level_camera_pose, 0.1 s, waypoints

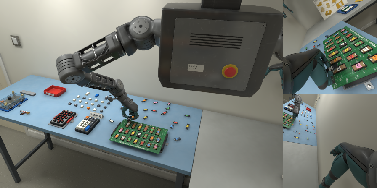R 693 496 941, 1 100 1, -60 0 80, 96, tips 15 -12 123, 21 106 124, 4 106 125, -13 107 122. L -60 761 963, -9 100 2, -97 -10 23, 4, tips 18 -33 106, 18 -60 108, 7 -44 66, -10 -42 59. Base. Camera 803, 1 52 85, 100 -1 0
R673624485501600501440500580096t500500500i500500500m500500500r500500500 L485690491491600502403490523004t500500500i500500500m500500500r500500500 B500500500

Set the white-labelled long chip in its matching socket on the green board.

R673624485501600501441500581096 L484692486499600500406499533001t500498499i500503498r500500501
